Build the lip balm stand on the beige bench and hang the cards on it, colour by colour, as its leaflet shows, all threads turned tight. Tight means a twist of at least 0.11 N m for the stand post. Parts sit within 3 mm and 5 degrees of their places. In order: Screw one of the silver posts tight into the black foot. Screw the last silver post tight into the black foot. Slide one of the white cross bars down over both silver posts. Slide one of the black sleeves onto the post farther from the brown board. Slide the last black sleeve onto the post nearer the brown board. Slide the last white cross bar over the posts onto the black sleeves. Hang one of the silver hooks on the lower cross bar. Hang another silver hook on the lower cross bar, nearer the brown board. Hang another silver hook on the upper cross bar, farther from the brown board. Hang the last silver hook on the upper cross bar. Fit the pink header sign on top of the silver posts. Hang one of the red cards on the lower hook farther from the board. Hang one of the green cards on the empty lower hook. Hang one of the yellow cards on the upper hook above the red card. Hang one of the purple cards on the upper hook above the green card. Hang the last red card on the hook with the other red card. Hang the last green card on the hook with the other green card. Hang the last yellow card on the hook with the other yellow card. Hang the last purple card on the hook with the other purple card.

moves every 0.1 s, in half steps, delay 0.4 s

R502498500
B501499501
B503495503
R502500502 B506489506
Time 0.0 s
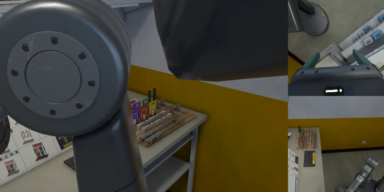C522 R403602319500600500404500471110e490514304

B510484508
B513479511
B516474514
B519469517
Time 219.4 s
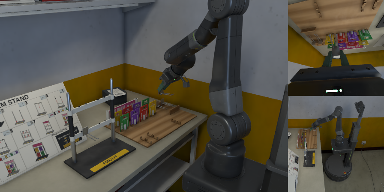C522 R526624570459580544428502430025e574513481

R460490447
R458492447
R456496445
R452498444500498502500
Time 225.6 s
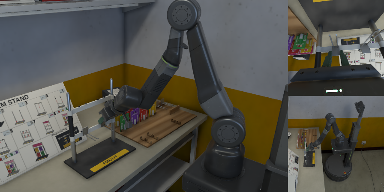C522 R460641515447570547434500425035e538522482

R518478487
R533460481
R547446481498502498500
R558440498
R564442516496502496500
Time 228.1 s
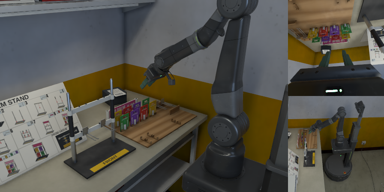C522 R508614557453576544431499427040e577512473

R541532587504498502500
R541540587
R539550583504498502500
R535558579504498504500
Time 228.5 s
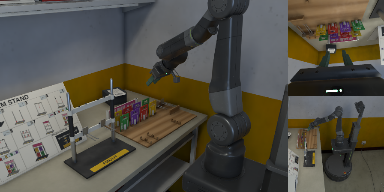C522 R515617574452575545431500427040e572513482

R532564575506498504500
R530572569506500504500
R526578559506500504500
R520576549506498504500
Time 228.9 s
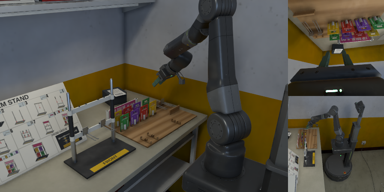C522 R523626593450574546432500426040e568518501

R515564534504498504500
R509548522504498504500
R506526510
R504512502
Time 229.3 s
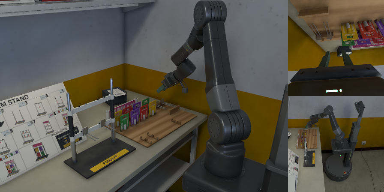C522 R530643609447570548433500426040e568527522

R502502498
hold
R500498498
hold
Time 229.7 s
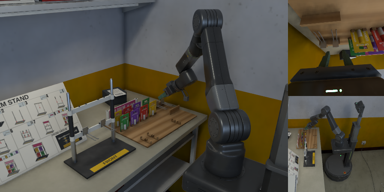C522 R532654615445568549434500425040e570535534

hold
hold
R500498496
R498498494
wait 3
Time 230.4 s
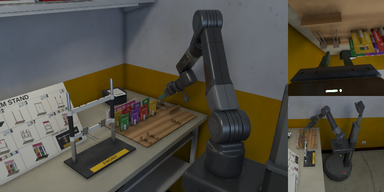C522 R532655615445568549434500425040e570536534

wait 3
R496504502
R492512506
R486520510500502502500
R484526513
R481530515
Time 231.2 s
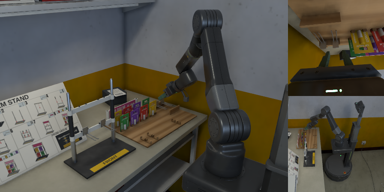C522 R532655615445568549434500425040e570536534

R482526513
R486520510
R490512506
R496506502
